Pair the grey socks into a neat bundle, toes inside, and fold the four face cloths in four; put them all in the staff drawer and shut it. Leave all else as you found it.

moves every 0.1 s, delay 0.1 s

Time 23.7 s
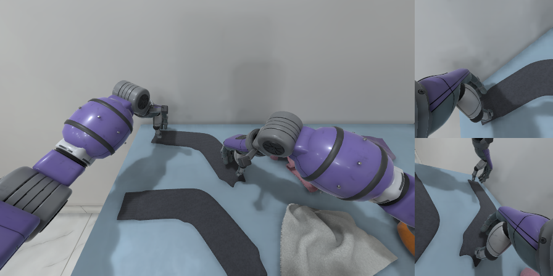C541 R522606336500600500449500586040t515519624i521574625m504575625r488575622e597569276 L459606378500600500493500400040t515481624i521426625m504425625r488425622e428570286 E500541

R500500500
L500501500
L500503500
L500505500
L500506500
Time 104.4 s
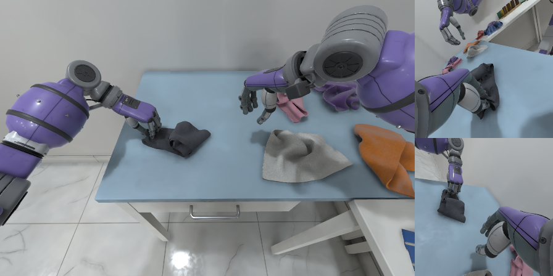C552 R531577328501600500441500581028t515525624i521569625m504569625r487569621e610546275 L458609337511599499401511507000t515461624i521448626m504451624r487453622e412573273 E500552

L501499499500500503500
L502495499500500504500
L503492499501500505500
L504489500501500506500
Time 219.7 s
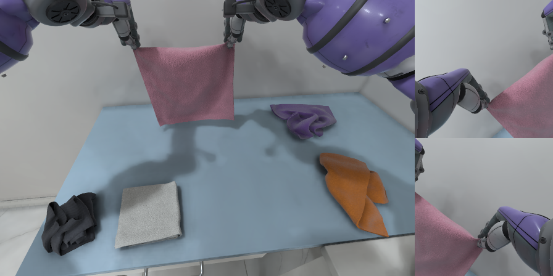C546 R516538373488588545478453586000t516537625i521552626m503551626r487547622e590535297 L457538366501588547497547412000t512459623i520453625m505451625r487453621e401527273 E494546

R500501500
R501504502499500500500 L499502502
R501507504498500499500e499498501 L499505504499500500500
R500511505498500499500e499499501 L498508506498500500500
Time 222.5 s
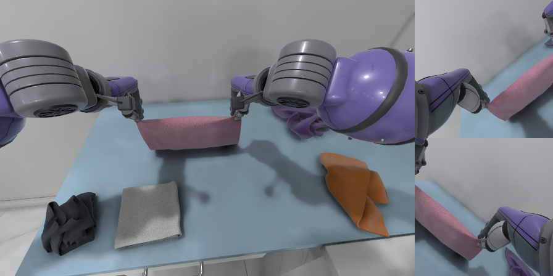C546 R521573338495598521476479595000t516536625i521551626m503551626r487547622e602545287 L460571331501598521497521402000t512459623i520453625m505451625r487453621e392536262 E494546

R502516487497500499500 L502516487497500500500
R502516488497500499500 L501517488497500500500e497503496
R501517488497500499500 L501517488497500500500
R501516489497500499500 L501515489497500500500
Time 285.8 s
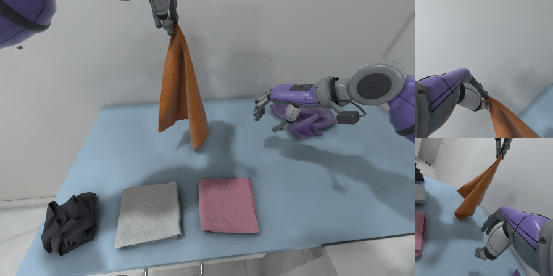C546 R543579341480597516424474560041t515519624i521574625m504575625r488574622e620547264 L483527356507587549487550414000t514461626i522447626m503451625r487453622e410518280 E494546

hold
L500498500500502500500
L500496499500504500500
L499494498500507499500
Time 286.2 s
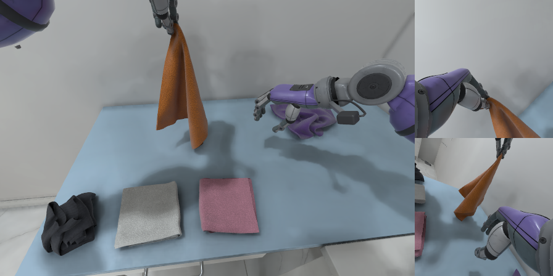C546 R543579341480597516424474560041t515519624i521574625m504575625r488574622e620547264 L483526356509587549485550415000t514461626i522447626m503451625r487453622e409518279 E494546

L498492497500509499500e491497492
L498490497500511500500
L498489497500513500500
L498489496500514500500
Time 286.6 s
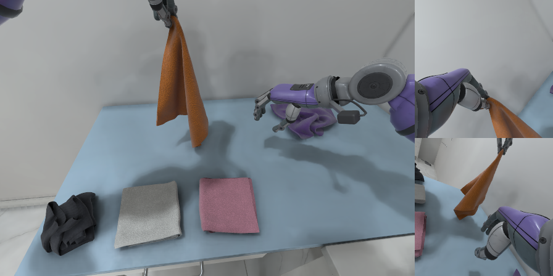C546 R543579341480597516424474560041t515519624i521574625m504575625r488574622e620546264 L482521355517587547471550418000t514461626i522447626m503451625r487453622e406517276 E494546

L498491496500514500500
L498492496500514500500
L498494497500514500500
L498497497500513499500t505462482
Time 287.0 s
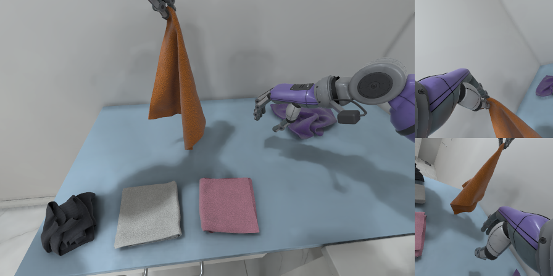C546 R543579341480597516424474560041t515519624i521574625m504575625r488574622e620546264 L482518353526587542454550426000t515461626i522447626m503452624r487453622e403518273 E494546

L498498497500513499500
L498499496500513500500
L498498496500513500500
L497498497500514500500
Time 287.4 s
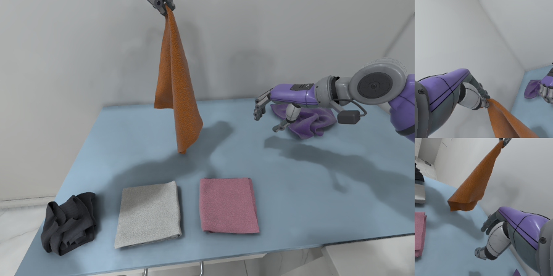C546 R543579341480597516424474560041t515519624i521574625m504575625r488574622e620546264 L481517351534587537441550436000t514458625i523446627m504456623r487453622e402521273 E494546

L498499497500514500500e501505502
L498499497500513500500
L497499496500513500500t505466483
L497500496500514500500
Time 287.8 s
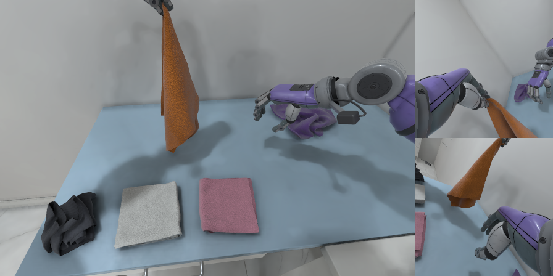C546 R543579341480597516424474560041t515519624i521574625m504575625r488574622e620547264 L481517349541586529430550450000t514457625i523446627m504455623r487453622e403523274 E494546

L497500497500514500500
L497500497500514500500
L497500497500513500500
L498499497500512500500
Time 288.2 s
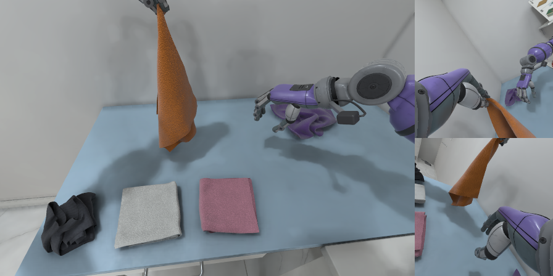C546 R543579341480597516424474560041t515519624i521574625m504575625r488574622e620547264 L480517348546586520421551465000t513457625i523446627m503455623r487453622e406526278 E494546

L498500497500510500500
L498500498500508500500
L498500499500505500500
hold
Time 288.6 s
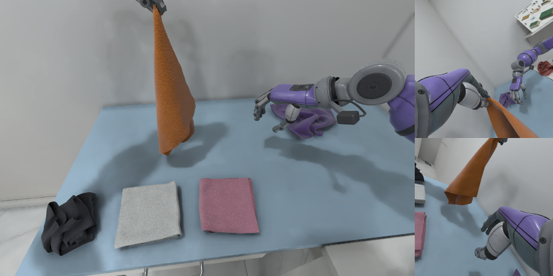C546 R543579341480597516424474560041t515519624i521574625m504575625r488574622e620547264 L479517346549586515418551475000t513457625i523446627m503455623r487453622e409527280 E494546

L500500499499501501500
hold
hold
hold
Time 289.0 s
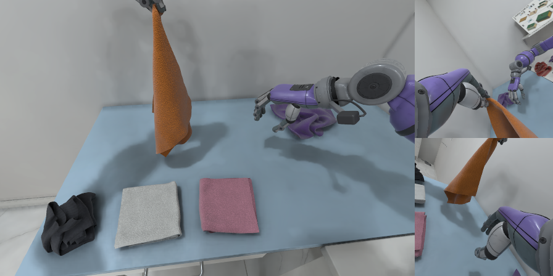C546 R543579341480597516424474560041t515519624i521574625m504575625r488574622e620547264 L479517346548587514417550476000t513457625i523446627m503455623r487453622e409526280 E494546

hold
hold
hold
hold
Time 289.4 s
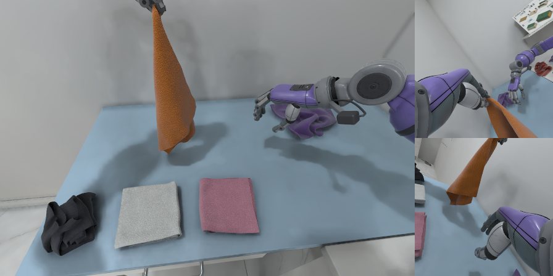C546 R543579341480597516424474560041t515519624i521574625m504575625r488574622e620547264 L479517346548587514417550476000t513457625i523446627m503455623r487453622e409526280 E494546

hold
hold
hold
hold
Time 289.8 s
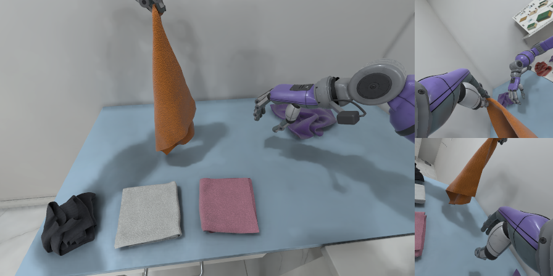C546 R543579341480597516424474560041t515519624i521574625m504575625r488574622e620547264 L479517346548587514417550476000t513457625i523446627m503455623r487453622e409526280 E494546

hold
hold
hold
hold
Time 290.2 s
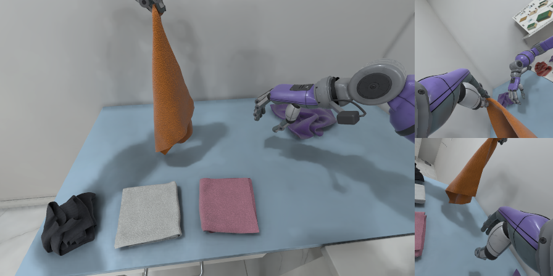C546 R543579341480597516424474560041t515519624i521574625m504575625r488574622e620547264 L479517346548587514417550476000t513457625i523446627m503455623r487453622e409526280 E494546

hold
hold
hold
hold
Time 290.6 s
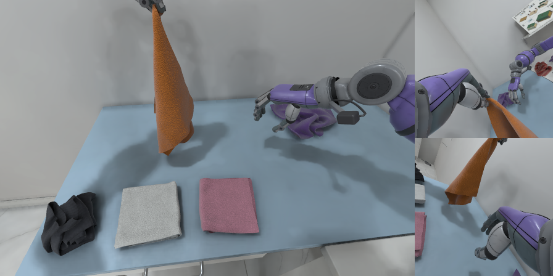C546 R543579341480597516424474560041t515519624i521574625m504575625r488574622e620547264 L479517346548587514417550476000t513457625i523446627m503455623r487453622e409526280 E494546

hold
hold
hold
hold
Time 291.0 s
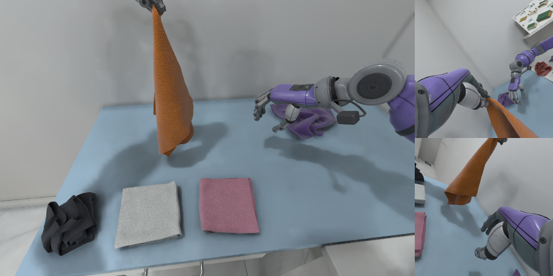C546 R543579341480597516424474560041t515519624i521574625m504575625r488574622e620547264 L479517346548587514417550476000t513457625i523446627m503455623r487453622e409526280 E494546

hold
hold
hold
hold
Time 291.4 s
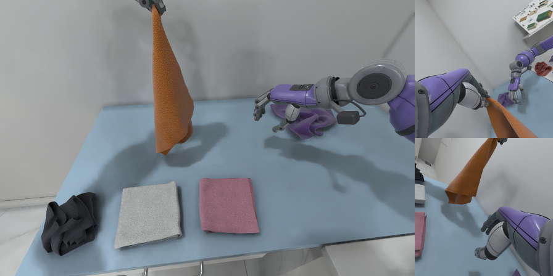C546 R543579341480597516424474560041t515519624i521574625m504575625r488574622e620547264 L479517346548587514417550476000t513457625i523446627m503455623r487453622e409526280 E494546

hold
hold
hold
hold
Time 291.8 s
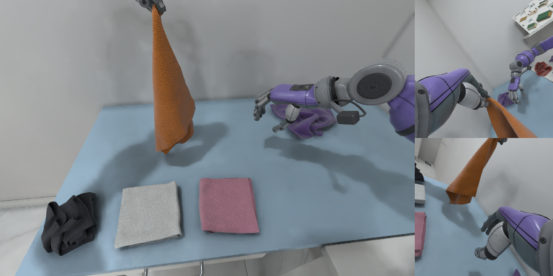C546 R543579341480597516424474560041t515519624i521574625m504575625r488574622e620547264 L479517346548587514417550476000t513457625i523446627m503455623r487453622e409526280 E494546

hold
hold
hold
hold
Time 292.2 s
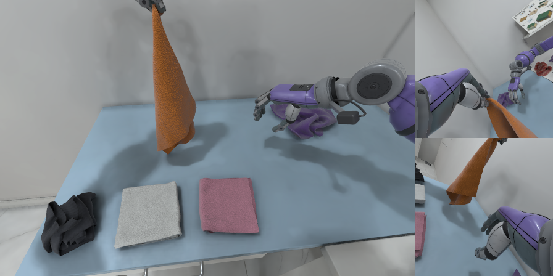C546 R543579341480597516424474560041t515519624i521574625m504575625r488574622e620547264 L479517346548587514417550476000t513457625i523446627m503455623r487453622e409526280 E494546

hold
hold
hold
hold
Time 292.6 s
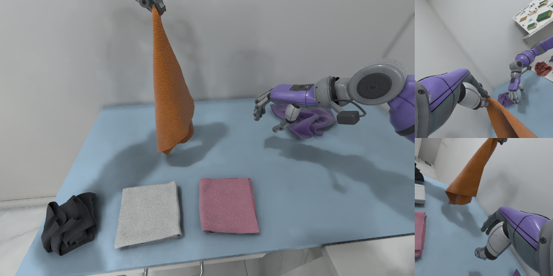C546 R543579341480597516424474560041t515519624i521574625m504575625r488574622e620547264 L479517346548587514417550476000t513457625i523446627m503455623r487453622e409526280 E494546

hold
R499498502499500500500t500502500m500499500r500498500 L500500500501501500500
R498497504497500501500t500505500i500496500m500495500r500494500 L501500499501502501500
R496495507495500502500t500505500m500495500 L501500497501503502500
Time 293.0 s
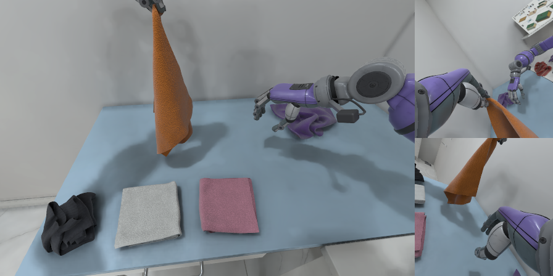C546 R542579341479597514424475560038t515521624i521573625m504573625r488572622e619547266 L479517346548587514416550477000t514457625i523446627m503455623r487453622e409526281 E494546

R494493509493500503500t500504500i500496500m500495500 L502500496501504502500
R492491511492500504500i500499500m500499500 L502499495502505503500
R491491511491499504500t501509498i500496499m500498499 L502499494502505503500
R491491510491499504500t500501500i499500500m500499500 L502500494502505503500
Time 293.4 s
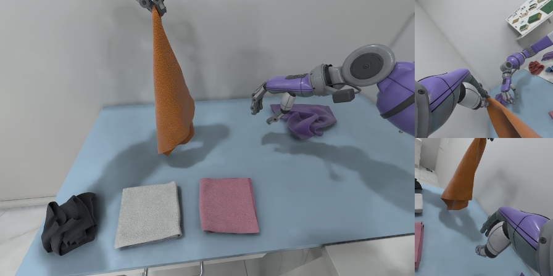C546 R539575345474597502425478563028t515526624i521569625m504569625r488569622e615549273 L480517344545588513413547484000t514457625i523446627m503455623r487453622e410525281 E494546

R490491510490500504500t500506499i500497500m500497500 L502500494502506503500
R490490510490500504500t499496501i500500501m500500501 L502499494502506503500
R490491509490499504500 L502499495502506503500
R489492507491500504500m500501500 L502499495502506503500
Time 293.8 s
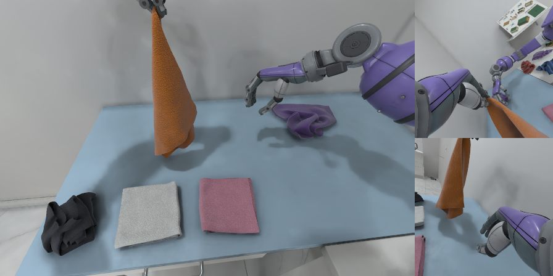C546 R535571349468594488426484565026t515527624i521568625m504568626r488569622e608549281 L480517341542590512410543493000t514457625i523446627m503455623r487453622e412524282 E494546

R489492506491500504500 L503500495502506503500e503494501
R489492506490500504500 L502500495502506503500
R488492505490500504500 L501500495503506503500
R487493505491500504500 L502499495503506502500
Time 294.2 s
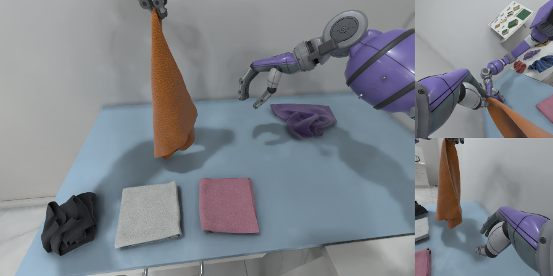C546 R529567350463589474426489567028t515525625i521568626m504568625r488569622e601549287 L481517339539591512408539503000t514457625i523446627m503455623r487453622e414522283 E494546

R487493504491500505500 L502500495503507502500
R487493504490500505500 L502500496502507503500
R487493504490501504500 L502500496502506503500
R486494503491501504500 L502500496503506502500
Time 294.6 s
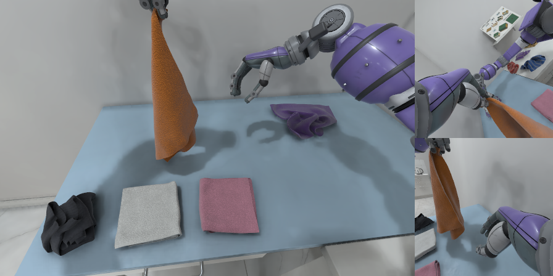C546 R523564352457582461427494568028t515525625i521568626m504568625r488569622e595548292 L482517337537592511407535513000t514457625i523446627m503455623r487453622e416521284 E494546

R485494502491500504500e488496508 L501500496503507502500
R486494501491500504500 L501500497502506502500
R488495501492500504500 L502500497502505502500
R491497501495500503500 L501500498502504502500
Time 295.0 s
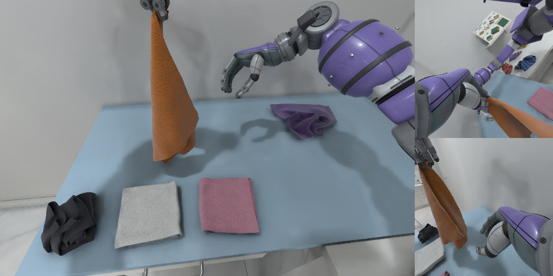C546 R517561352452573451427499569028t515525625i521568626m504568625r488569622e589547296 L482517336536593512408532523000t514457625i523446627m503455623r487453622e418520285 E494546

R493497500497500502500 L501499499
L500500499500501501500
R499500500499500500500 L500500499
hold
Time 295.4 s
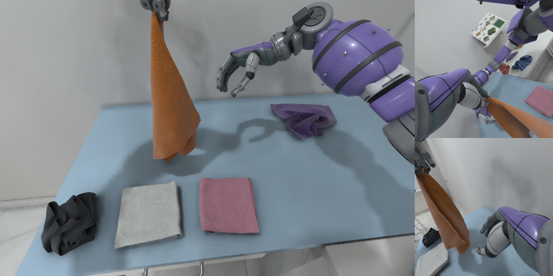C546 R516560352451571449427500569028t515525625i521568626m504568625r488569622e588547297 L483517335534593512408531525000t514457625i523446627m503455623r487453622e418520286 E494546

hold
hold
hold
hold
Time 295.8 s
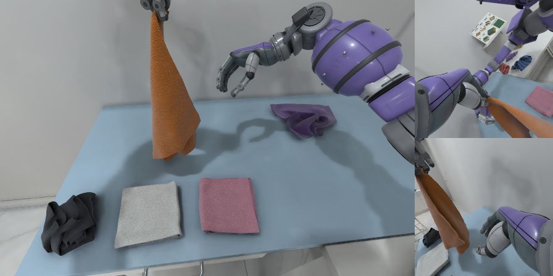C546 R515560352451571449427500569028t515525625i521568626m504568625r488569622e588547297 L483517335534593512408531525000t514457625i523446627m503455623r487453622e418520286 E494546

hold
hold
hold
hold
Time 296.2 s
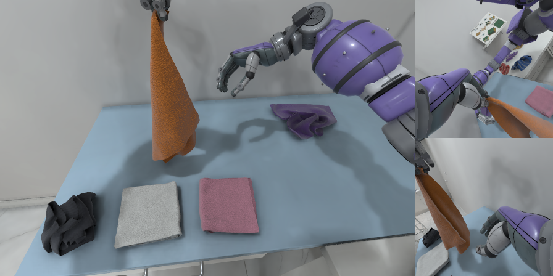C546 R515560352451571449427500569028t515525625i521568626m504568625r488569622e588547297 L483517335534593512408531525000t514457625i523446627m503455623r487453622e418520286 E494546

hold
hold
hold
R497500500500499500500t500502500i500498500m500499500r500498500
R494501500499497501500t501504500r500497500
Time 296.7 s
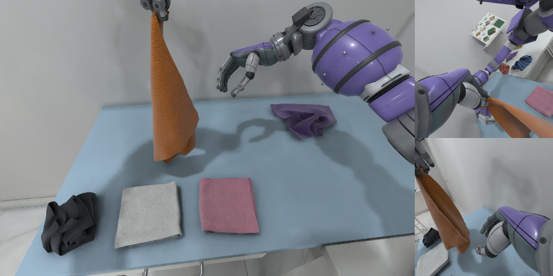C546 R515560352452571449427500568028t515525625i521568626m504568625r488568622e587547297 L483517335534593512408531525000t514457625i523446627m503455623r487453622e418520286 E494546

R490502499498495501500t501509498i500495499m500497499
R488503499497493502500t500502500i500498500m500499500
R486504498496491502500t500499500m500498500
R485505497496490502500i500501500
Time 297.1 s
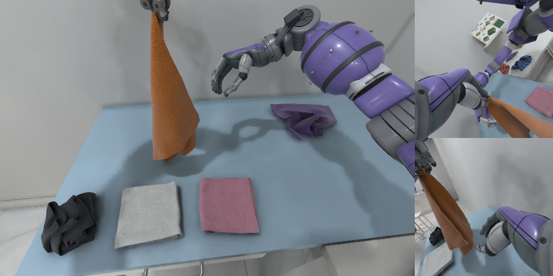C546 R510562351455567441420501561020t515530624i521565625m504566625r488566622e580547300 L483517335534593512408531525000t514457625i523446627m503455623r487453622e418520286 E494546

R485505496496490502500m500499500
R486506496496490503500
R486506496497490503500
R487506496497490502500
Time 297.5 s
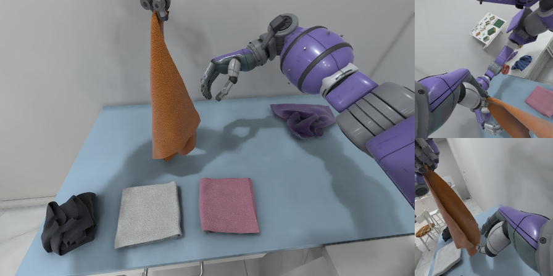C546 R504564349463562431412500548022t515528624i521565625m504565625r488566622e568547304 L483517335534593512408531525000t514457625i523446627m503455623r487453622e418520286 E494546

R489507496496491502500
R490507495496492502500
R492507494498495501500
R493507492
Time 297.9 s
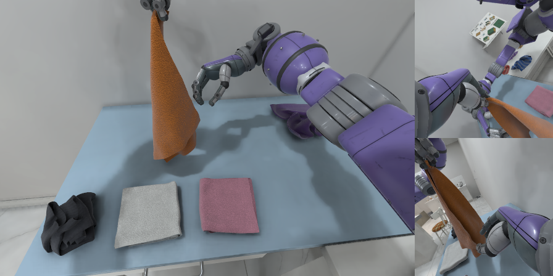C546 R500567346469557424407500537022t515528624i521565625m504565625r488566622e558545305 L483517335534593512408531525000t514457625i523446627m503455623r487453622e419520285 E494546

R495508491
R495508490
R495509489
R496509488
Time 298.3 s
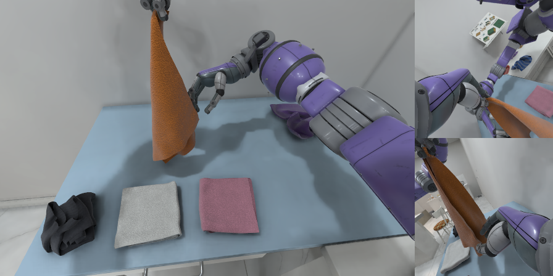C546 R498570342470557424407500537022t515528624i521565625m504565625r488566622e563551304 L483517335534593512408531525000t514457625i523446627m503455623r487453622e418520286 E494546

R497508488
R498507489
R498506492e509504497
R499504495
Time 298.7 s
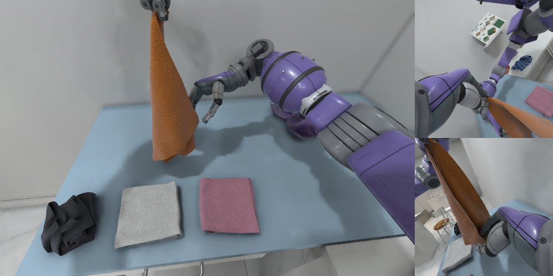C546 R497573337469557424407500537022t515528624i521565625m504565625r488566622e568555302 L483517335534593512408531525000t514457625i523446627m503455623r487453622e418520286 E494546

R500502497
hold
hold
hold
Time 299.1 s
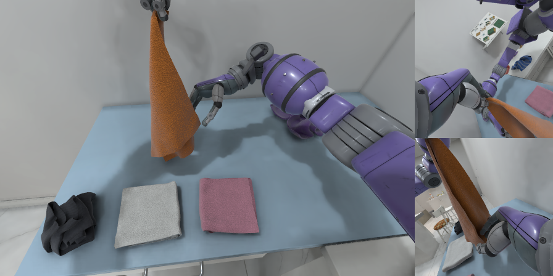C546 R497574337469557424407500537022t515528624i521565625m504565625r488566622e569556301 L483517335534593512408531525000t514457625i523446627m503455623r487453622e418520286 E494546

hold
R499501498500499500500t500501500i500499500m500499500r500497500
R499502496t500504500i500496500m500495500r500494500
hold
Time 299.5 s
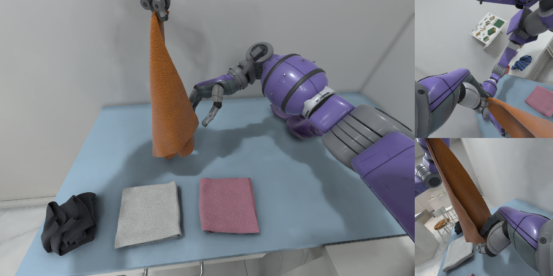C546 R497574336470557424407500537019t515530624i521564625m504564625r488563622e569556301 L483517335534593512408531525000t514457625i523446627m503455623r487453622e418520286 E494546

R500500499t500504500i500496500m500495500r500494500
Rt500504500i500496500m500495500r500494500
Rt500504500i500496500m500495500r500494500
Rt500504500i500496500m500495500r500494499
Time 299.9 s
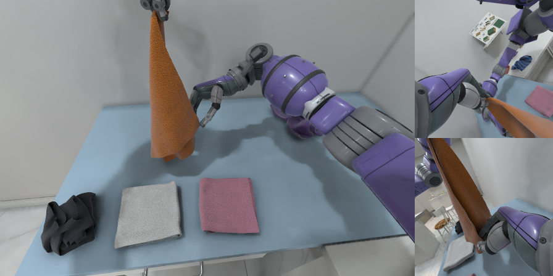C546 R497574336470557424407500537008t515535624i521559625m504557625r488555622e569556301 L483517335534593512408531525000t514457625i523446627m503455623r487453622e418520286 E494546

Rt500504500i500495500m500495500r500494499
Rt500504500i500495500m500495500r500494500
Rt500504500i500495500m500495500
Rt500505500i500494500m500495500r500497500
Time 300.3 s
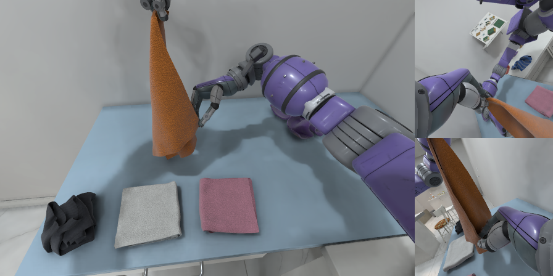C546 R497574336470557424407500537000t515537625i521554626m504551626r488548622e569556301 L483517335534593512408531525000t514457625i523446627m503455623r487453622e418520286 E494546

Rt500506500i500494499m500495500
Rt500508499i500493498m500496499
Rt501512497i499492498m500496498
Rt502524490i498485494m501492495
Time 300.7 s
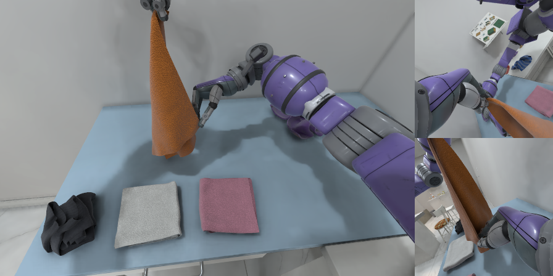C546 R497574336470557424407500537000t515538626i522553626m504549627r488547622e569556301 L483517335534593512408531525000t514457625i523446627m503455623r487453622e418520286 E494546

Rt504535483i497479490m501489493
R501500501501501500500t505538481i497478490m501488493 L499500500500498499500
R503499501502502500500m500489494 L498500501499496499500
R506498502503503501500t505535482 L497501501499494498500
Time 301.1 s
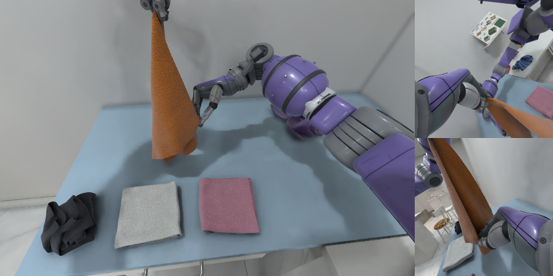C546 R497574336469558425407500538000t514540625i522549625m505548626r488547622e570556301 L482517336535593512408532522000t514457625i523446627m503455623r487453622e417520285 E494546

R508496503504505501500 L497501501498491498500
R509495503505506501500 L495501501497489498500
R510494503506506501500 L494501501497488497500
R510495503506506501500 L494502501497487497500
